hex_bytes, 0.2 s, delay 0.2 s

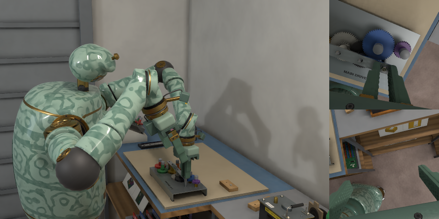R 29 364 1000, 39 91 14, 35 0 -94, 110. L 81 585 1347, 1 100 0, 48 0 -88, 15. Base. Camera 680, 0 24 97, 100 0 0

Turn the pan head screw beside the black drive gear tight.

800800800800800800000800800800800800800FFF800800800
